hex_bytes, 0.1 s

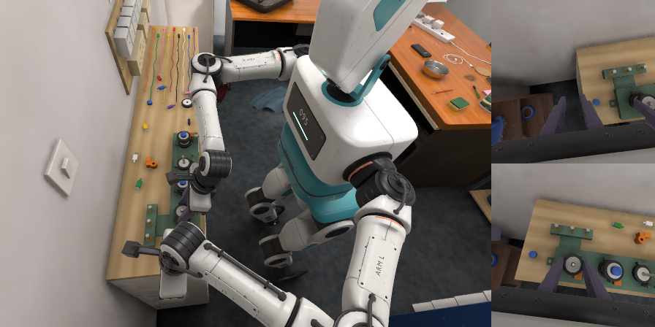R -113 729 324, -37 93 -4, -12 0 99, 46. L -127 700 129, -26 96 -3, -12 0 99, 35. Base. Camera 1617, 9 82 57, 99 -10 0

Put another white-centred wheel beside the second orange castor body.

80080180080C80380682F800800800800800800B9A800800800
